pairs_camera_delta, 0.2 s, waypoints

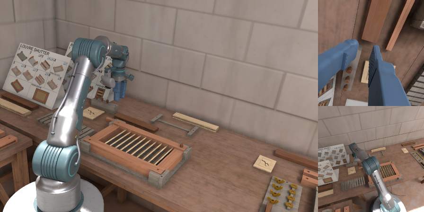R -222 -41 1597, -10 91 41, -50 31 -81, 24. Base. Camera 761, 10 -90 -42

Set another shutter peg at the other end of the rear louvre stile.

position x=-65 y=-26 z=+58 rotation rx=+0.3 ry=-0.2 rz=+0.3 | base forward=+1 left=+1 turn_left=+0.0
